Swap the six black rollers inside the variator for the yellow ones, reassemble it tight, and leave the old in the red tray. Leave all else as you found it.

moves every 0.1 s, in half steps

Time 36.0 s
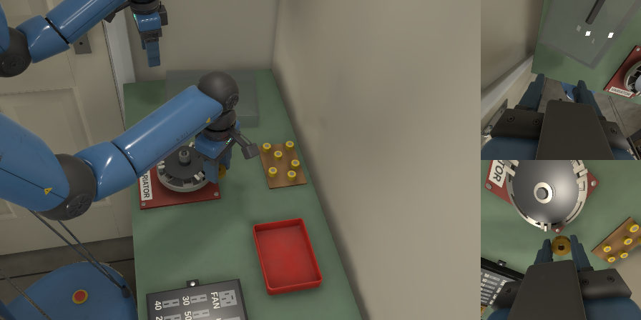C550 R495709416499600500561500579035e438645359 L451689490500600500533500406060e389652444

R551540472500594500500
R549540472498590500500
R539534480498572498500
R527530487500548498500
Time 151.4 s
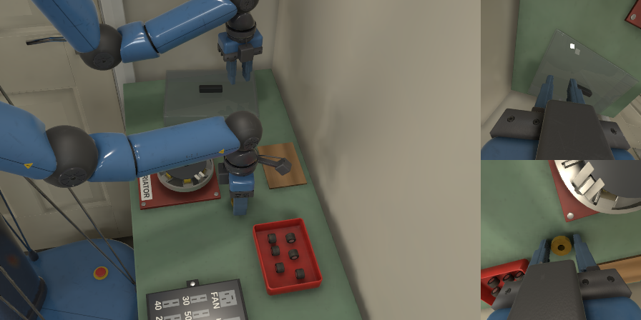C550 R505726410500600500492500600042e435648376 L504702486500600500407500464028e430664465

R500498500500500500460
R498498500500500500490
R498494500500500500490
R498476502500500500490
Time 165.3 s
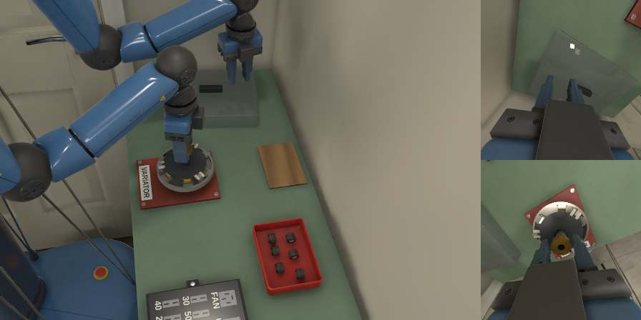C550 R474702426500600500500500400043e414660376 L504702486500600500407500464028e430664465

R500500500500394500500
R500498502500394500500
R500498500500394500500
R500500500500392500500
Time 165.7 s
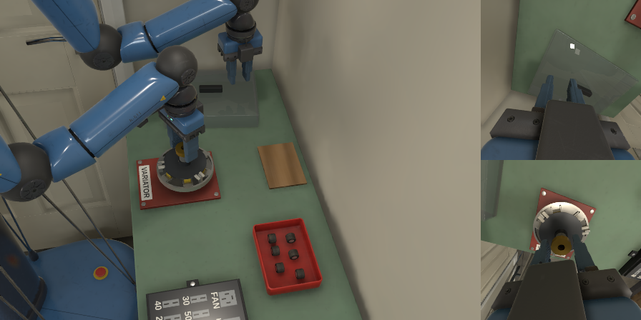C550 R475702426500600500573500432043e414660376 L504702486500600500407500464028e430664465

R500500500500394500500
R500500500500394500500
R498500500500392500500
R498498500500392500500
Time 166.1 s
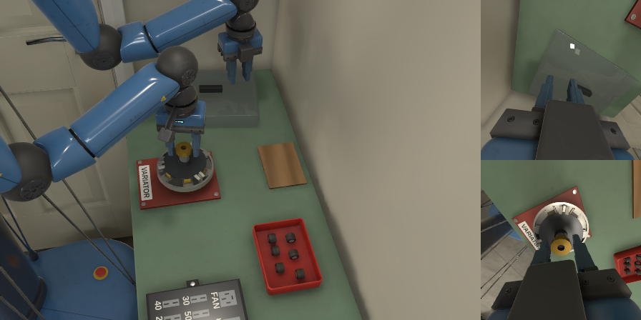C550 R475702426500600500600500497043e414660376 L504702486500600500407500464028e430664465

R500498500500394498500
R500500500500394498500
R500500500500394500500
R500500500500394500500
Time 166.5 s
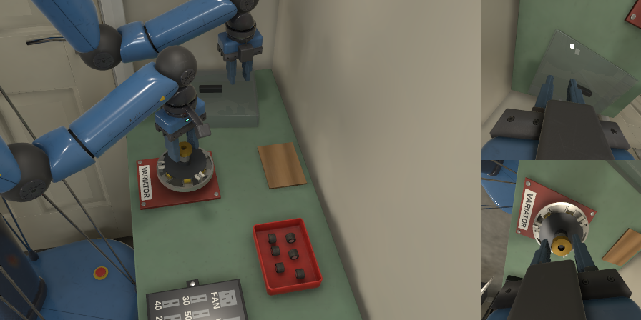C550 R475702426500600500563500578043e414660376 L504702486500600500407500464028e430664465

R500500500500392500500
R500500498500392500500
R500498500500394500500
R498498500500402500460
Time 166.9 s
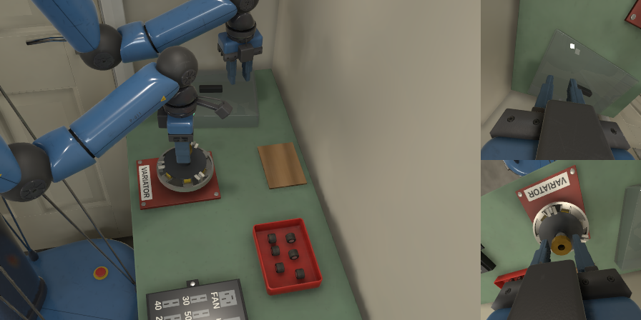C550 R475702426500600500486500599043e414660376 L504702486500600500407500464028e430664465

R498500500500438500460
R500500500500476500460
hold
R500498500500500500490
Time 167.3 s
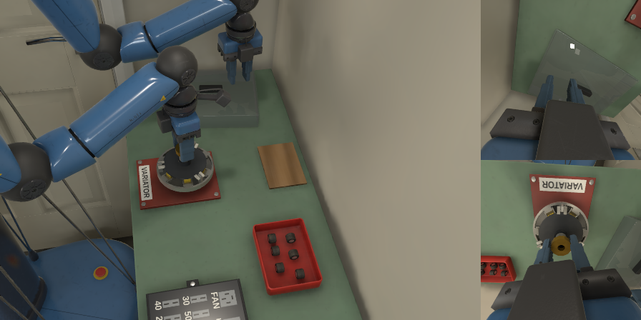C550 R474702426500600500459500591034e414660376 L504702486500600500407500464028e430664465

R500498500500500500490
R500498500500500500490
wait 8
R500498500500546500500
R500498500500592500500
R500498500500606500500
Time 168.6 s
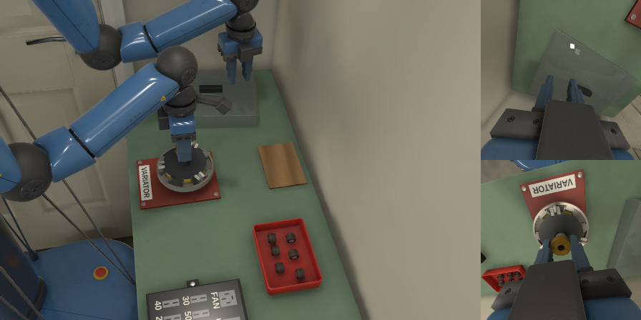C550 R474702426500600500492500600034e414660376 L504702486500600500407500464028e430664465

R500498500500606500500
R500498500500606500500
R500498500500606500500
R500498500500606500500
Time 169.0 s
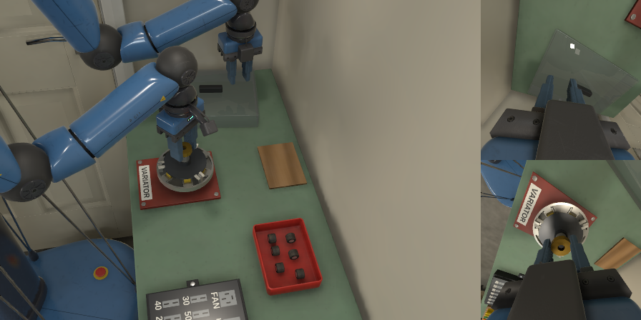C550 R474702426500600500567500574034e414660376 L504702487500600500407500464028e430664465

R500498500500608500500
R500498500500608500500
R500498498500606500500
R500498498500606500500
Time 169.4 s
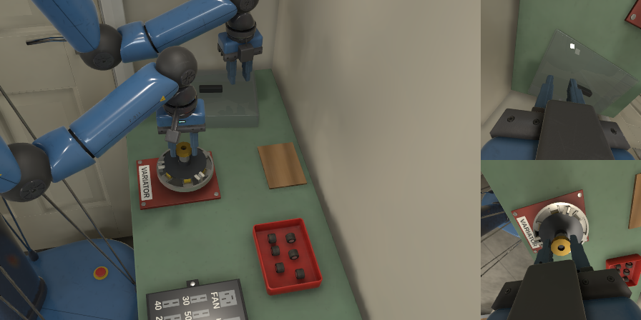C550 R475702426500600500600500502034e414660376 L504702487500600500407500464028e430664465

R500498498500606500500
R500498500500606500500
R500498500500608500500
R498498500500608500500
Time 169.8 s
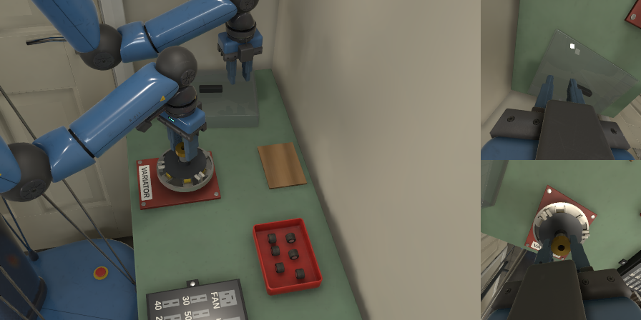C550 R475703426500600500569500428034e414660376 L504702486500600500407500464028e430664465

R498498500500606500500
R498498500500606500500
R498498500500608500500
R498498500500608500500
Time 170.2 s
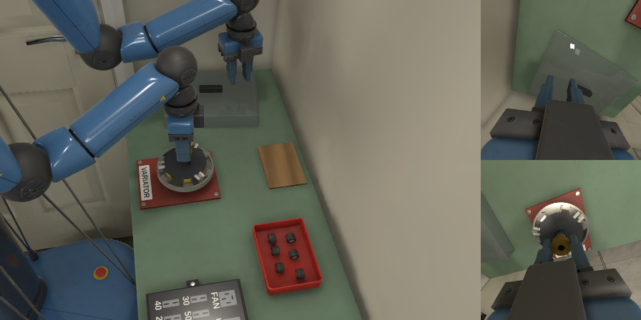C550 R475703426500600500495500400034e414660376 L504702486500600500407500464028e430664465

R498498500502606500500
R498498500502606500500
R498498500500606500500
R498498500500608500500
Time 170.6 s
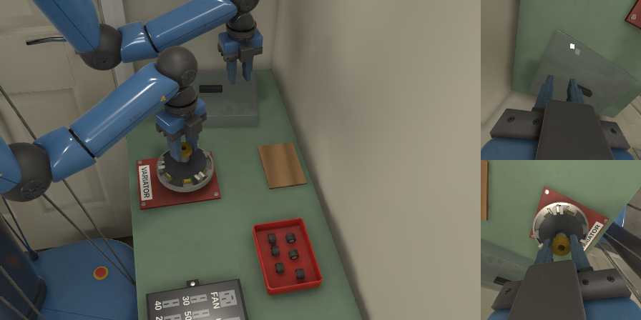C550 R475703426500600500424500435034e414660376 L504702486500600500407500464028e430664465

R500498500502608500500
R500498500500606500500
R500498500500606500500
R500498500500608500500
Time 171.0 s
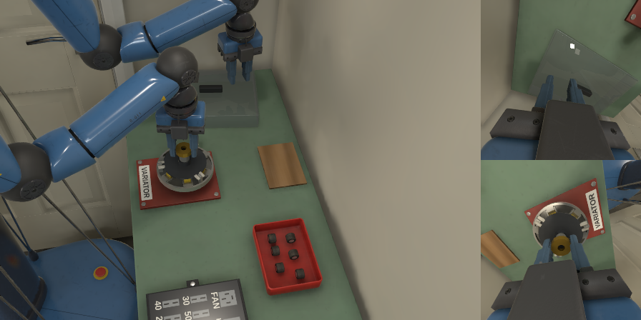C550 R475703426500600500401500511034e414660376 L504702486500600500407500464028e430664465

R500498500500600500510
R500498500500562500509
R500498500500524500500
hold
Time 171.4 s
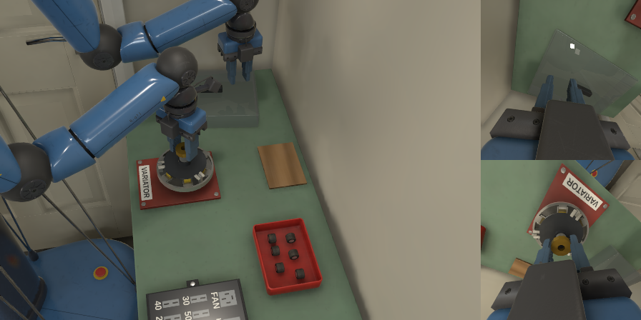C550 R475703426500600500418500557035e414660376 L504702486500600500407500464028e430664465

R500498500500494500500
R498498500500456500500
R498500500500414500500
R500500500500396500500
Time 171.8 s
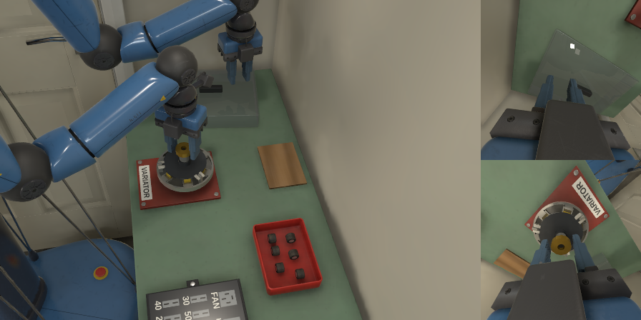C550 R475702426500600500404500527043e414660376 L504702486500600500407500464028e430664465

R500500500500394500500
R500500500500394500500
R500500500500394500500
R500500500500394500500
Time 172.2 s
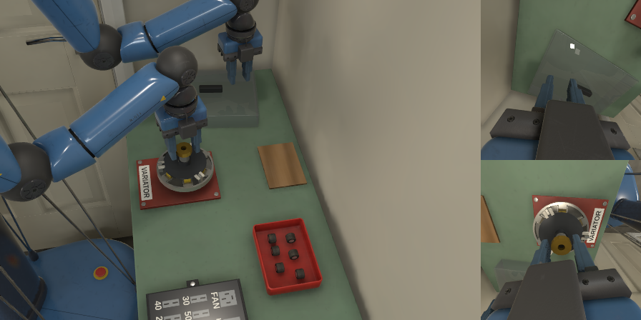C550 R475702426500600500414500449043e414660376 L504702486500600500407500464028e430664465

R498498500500394500500
R498498500500394500500
R500500500500392500500
R500500500500392500500
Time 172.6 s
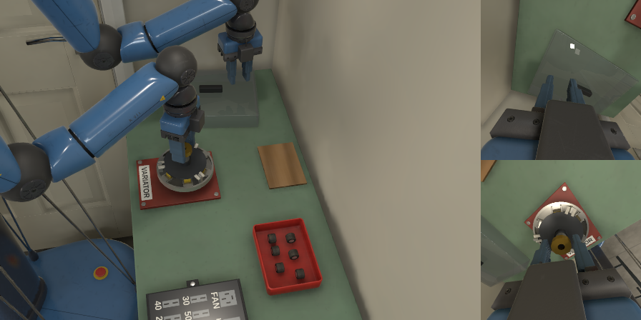C550 R475702426500600500479500402043e414660376 L504702486500600500407500464028e430664465

R500500500500394500500
R500500500500394500500
R500500498500392500500
R500498500500392500500
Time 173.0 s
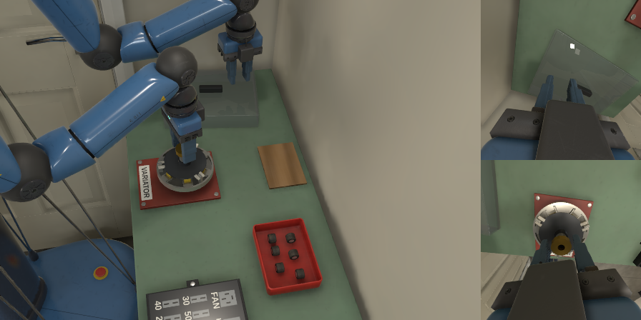C550 R475703426500600500558500418043e414660376 L504702486500600500407500464028e430664465

R498498500500394500500
R498500500500394500500
R500500500500394500500
R500500500500392500500
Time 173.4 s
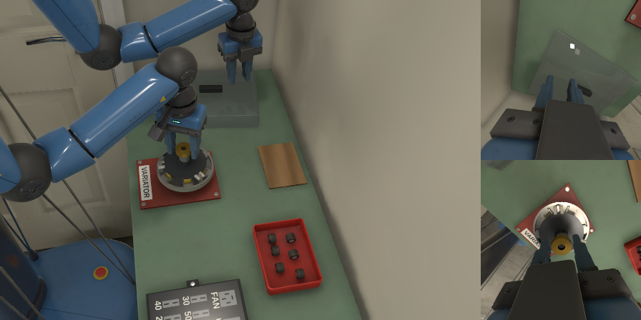C550 R474702426500600500599500486043e414660376 L504702486500600500407500464028e430664465

R500498500500392498500
R500500500500394498500
R500500500500394500500
R500500500498394500500
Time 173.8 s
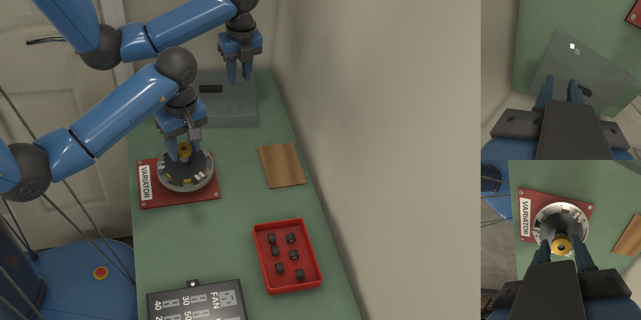C550 R475703426500600500578500563043e414660376 L504702486500600500407500464028e430664465

R500498500500394500500
R498498500500392500500
R500500500500392500500
R500500500500394500500
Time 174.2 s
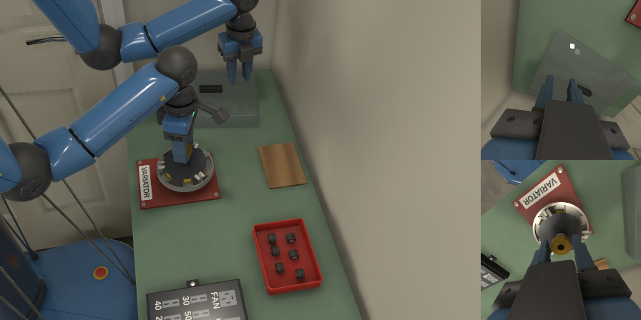C550 R475703426500600500506500600043e414660377 L504702486500600500407500464028e430664465

R500498500500402500460
R498500500500436500460
R500500500500476500460
R500500500500496500461
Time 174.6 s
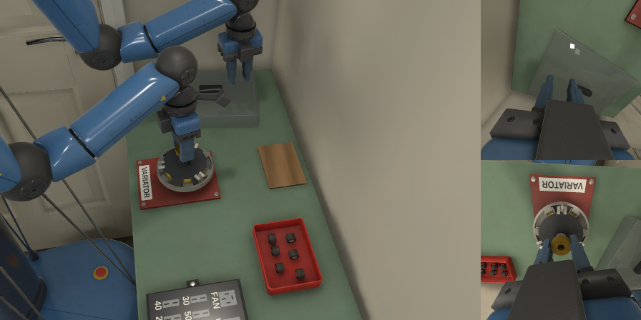C550 R475702426500600500459500591034e414660377 L504702486500600500407500464028e430664465

hold
hold
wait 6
R500500500500546500500
R500500500500590500500
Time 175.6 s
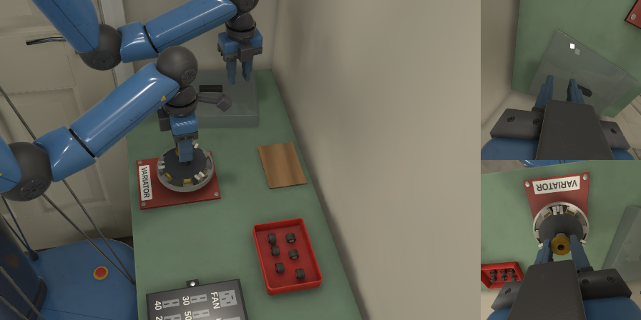C550 R475703426500600500482500598034e414660377 L504702486500600500407500464028e430664465

R500500500500604498500
R500500500500606498500
R500500500500608500500
R500500500500608500500
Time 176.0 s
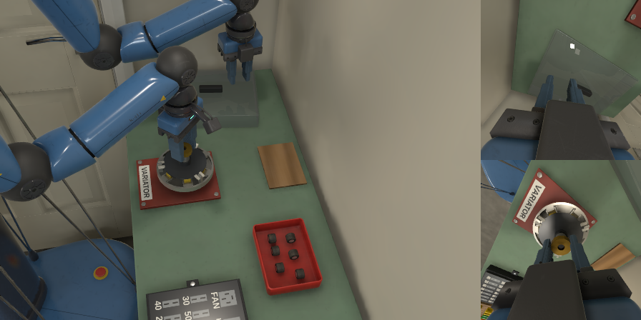C550 R475703426500600500559500581034e414660377 L504702486500600500407500464028e430664465

R500500500500606500500
R500500500500606500500
R500500500500608500500
R500500500500606500500
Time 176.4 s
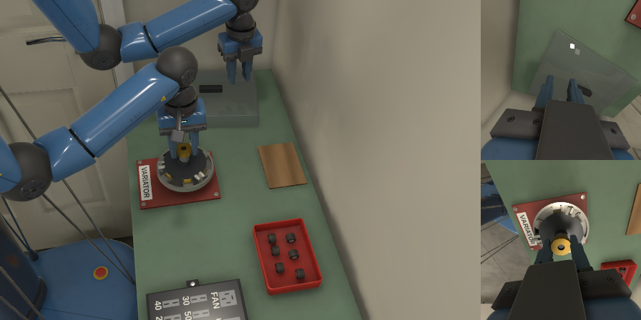C550 R475703426500600500599500512034e414660377 L504702486500600500407500464028e430664465

R500500500500606500500
R500500500500608500500
R500500500500606500500
R500500500500606500500
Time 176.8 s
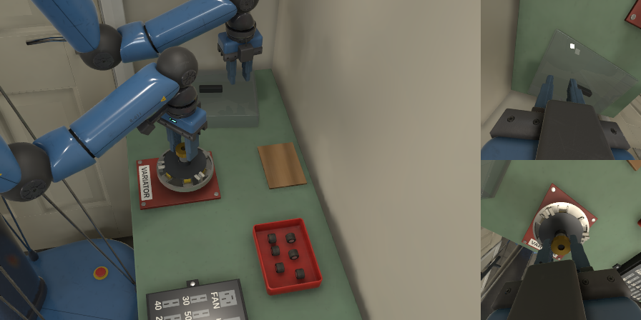C550 R475703426500600500577500436034e414660376 L504702486500600500407500464028e430664465

R500500500500608500500
R500500500500608500500
R500500500500606500500
R500500500500606500500
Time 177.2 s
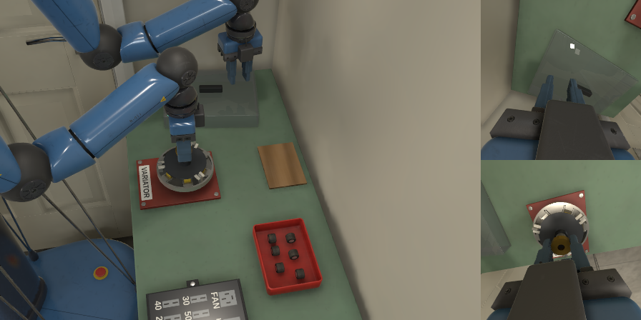C550 R475703426500600500505500400034e414660376 L504702486500600500407500464028e430664465

R500500500500606500500
R500500500500608500500
R500500500500608500500
R500500500500606500500
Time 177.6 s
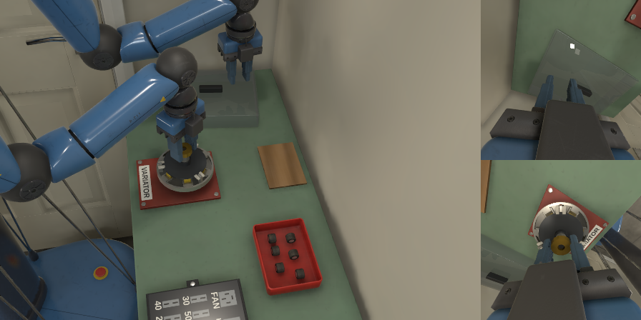C550 R475703426500600500430500428034e414660376 L504702486500600500407500464028e430664465

R500500500500606500500
R500500500500608500500
R500500500500606500500
R500500500500606500500
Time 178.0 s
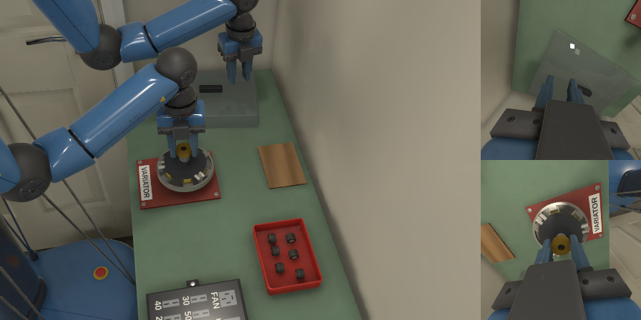C550 R475703426500600500400500501034e414660376 L504702486500600500407500464028e430664465

R500500500500608500500
R500500500500600500510
R500500500500562500509
R500500500500524500500
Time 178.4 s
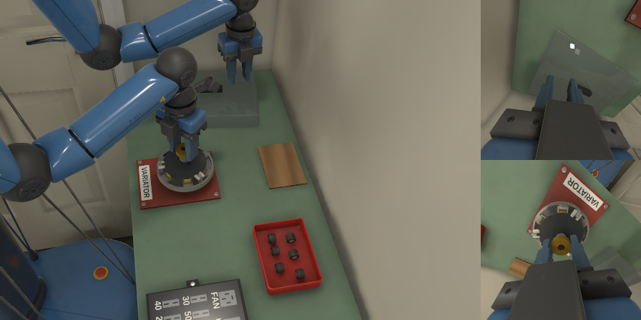C550 R475703426500600500418500557042e414660376 L504702486500600500407500464028e430664465

R500500500500506500500
R500500500500494500500
R500500500500456500500
R498500500500416500500
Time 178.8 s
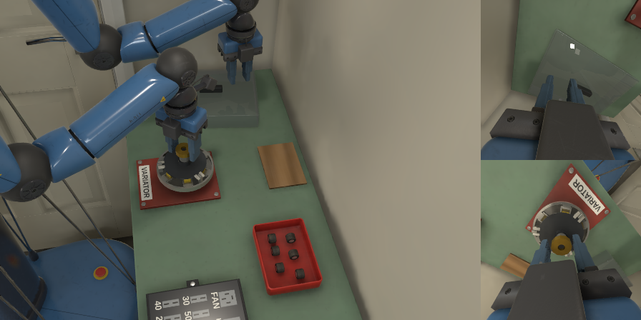C550 R475703426500600500407500537043e414660376 L504702486500600500407500464028e430664465

R498500500500398500500
R500498500500394500500
R500498500500394500500
R500500500500394500500
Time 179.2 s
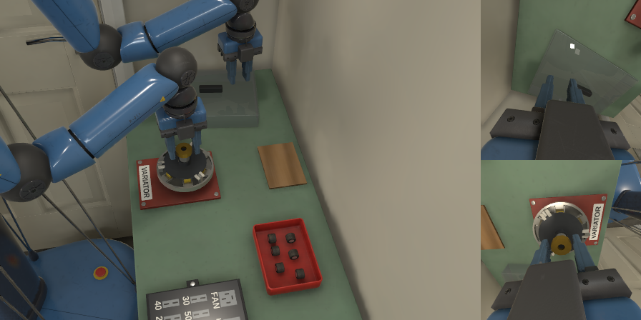C550 R475703426500600500409500458043e414660376 L504702486500600500407500464028e430664465

R500500500500394500500
R500500500500396500500
R500500500500394500500
R498500500500394500500
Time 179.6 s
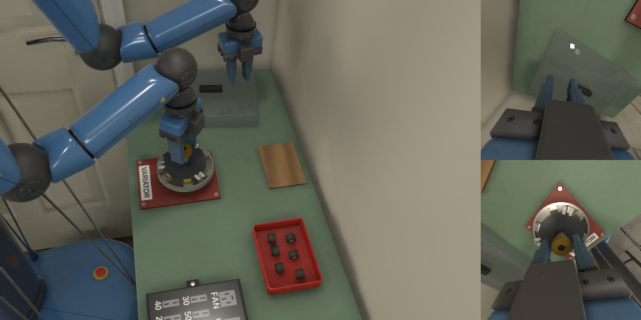C550 R475703426500600500468500405043e414660376 L504702486500600500407500464028e430664465

R498498500500396500500
R500498500498396500500
R500500500498394500500
R500500500500394500500
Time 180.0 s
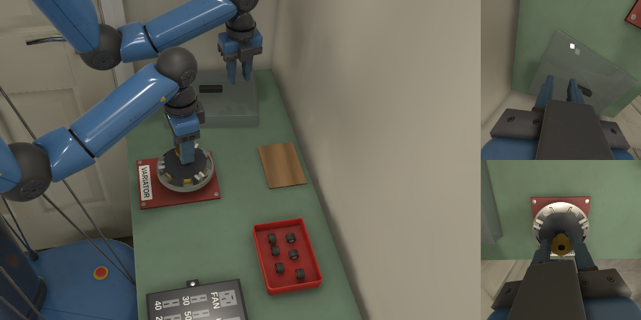C550 R475703426500600500546500411043e414660377 L504702486500600500407500464028e430664465

R500500500500394500500
R500500500500394500500
R500498500500394500500
R500498500500402500460
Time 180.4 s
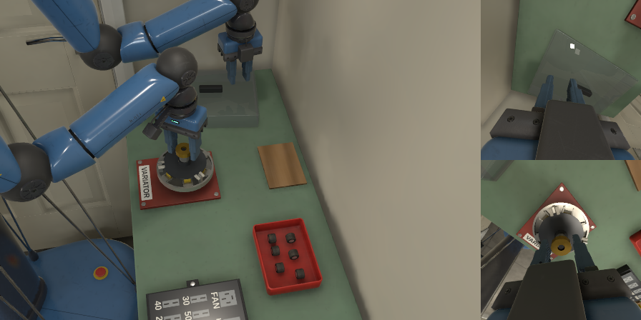C550 R475703426500600500596500472043e414660376 L504702486500600500407500464028e430664465

R498500500500438500460
R498500500500478500460
R500500500500496500500
hold
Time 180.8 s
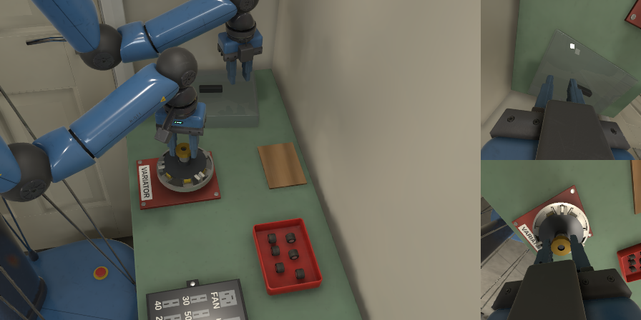C550 R475703426500600500600500490035e414660376 L504702486500600500407500464028e430664465

R500500500500500500490
R500500500500500500490
R500500500500500500490
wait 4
R500500500500546500500
R500500500500590500500
R500500500500604500500
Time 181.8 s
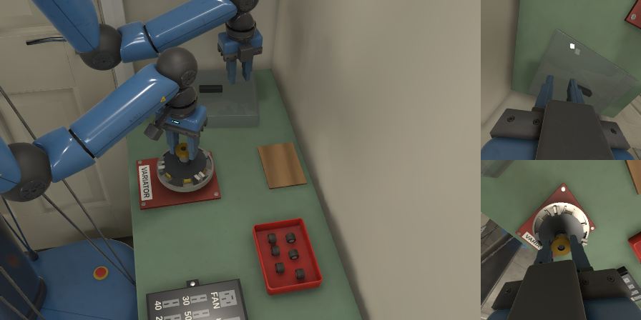C550 R475703426500600500591500458034e414660376 L504702486500600500407500464028e430664465

R500500500500606500500
R498500500500606500500
R498500500500606500500
R498500500500606500500
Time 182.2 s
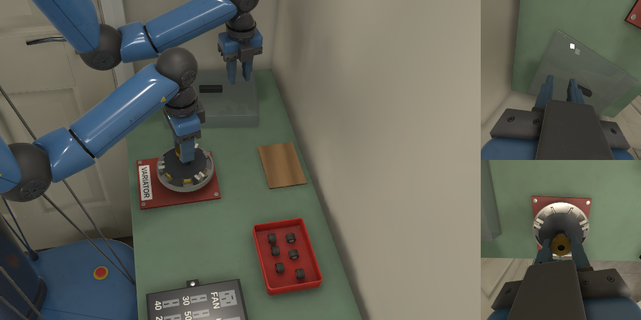C550 R475703426500600500531500405034e414660376 L504702486500600500407500464028e430664465

R498500500500606500500
R498500500500606500500
R498500500500606500500
R498500500500606500500
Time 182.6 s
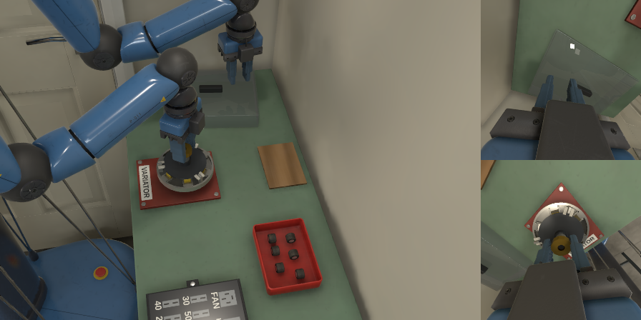C550 R475703426500600500453500412034e414660376 L504702486500600500407500464028e430664465

R498500500500606500500
R498500502500606500500
R500500502500608500500
R500500500500496500490
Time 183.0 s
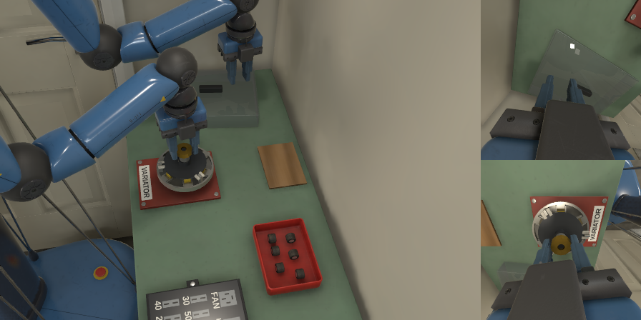C550 R475703426500600500404500472036e414660377 L504702486500600500407500464028e430664465

R500500498500448500490
R500498500500478500490
hold
hold
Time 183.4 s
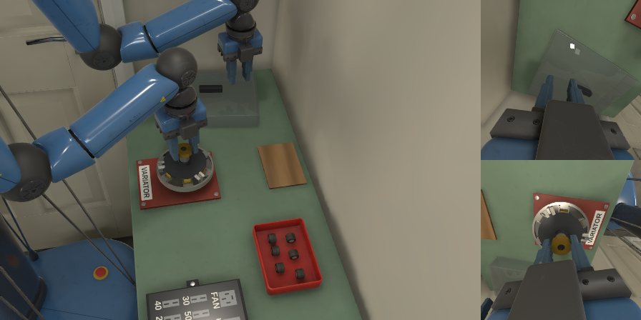C550 R475703426500600500412500452035e414660376 L504702486500600500407500464028e430664465

R498498500500500500511
hold
R500500500500498500514
R502488498
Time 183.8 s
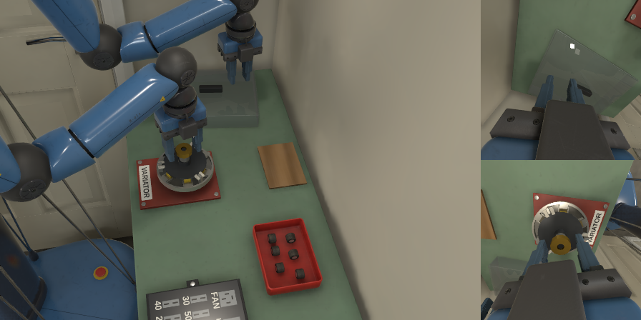C550 R474703426500600500412500452060e414660376 L504702487500600500407500464028e430664465

R502472496500496500500
R509474486500480500500
R517486471500458500500
R526492455500434500500
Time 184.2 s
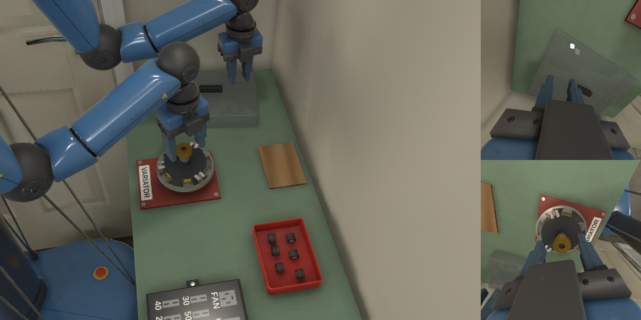C550 R477698423500600500422500438060e415660376 L504702487500600500407500464028e430664465

R535494443500416500500
R539496436500408500500
R539496436500406500500
R539494438498408500500
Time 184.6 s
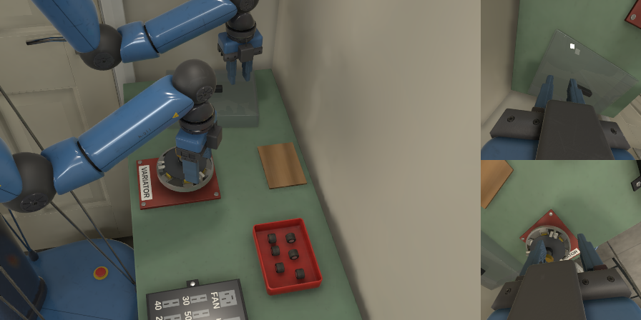C550 R484698411500600500469500405060e418660371 L504702486500600500407500464028e430664465

R539494440498408500500
R530496449500422500500
R522496463500444500500
R513496479500468500500
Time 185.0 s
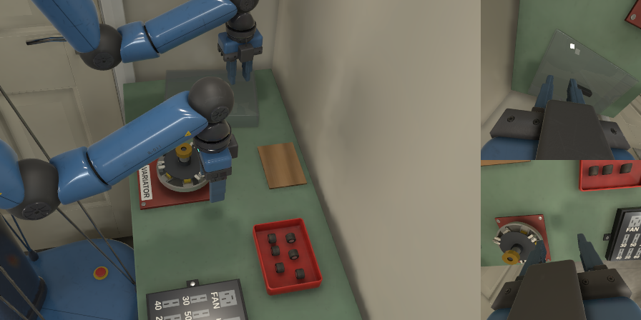C550 R492697398500600500535500406060e421659367 L504702486500600500407500464028e430664465

R504498492500488500500
hold
hold
hold
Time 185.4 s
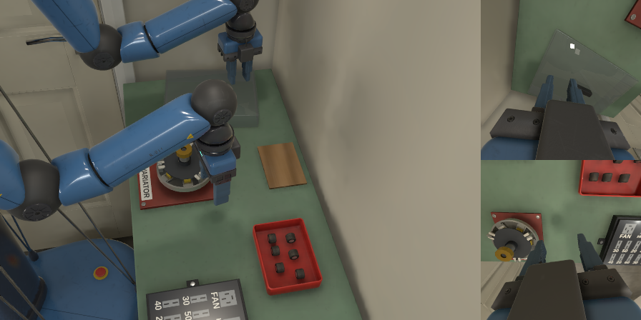C550 R492696397499600500540501408060e422659367 L504702486500600500407500464028e430664465

R500500500
hold
hold
hold
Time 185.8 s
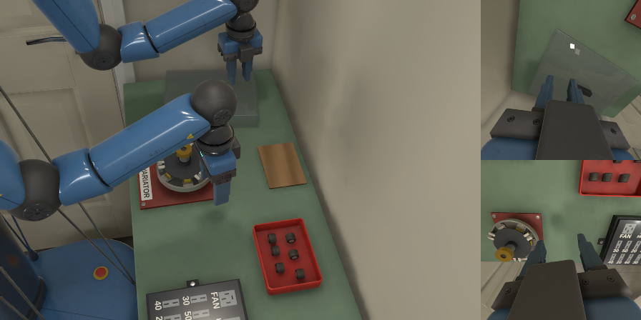C550 R492696397499600500540501408060e422659367 L504702486500600500407500464028e430664465

hold
hold
hold
hold
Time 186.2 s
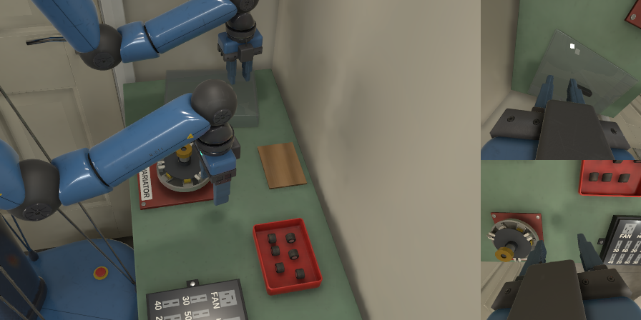C550 R492696397499600500540500408060e422659367 L504702486500600500407500464028e430664465

done
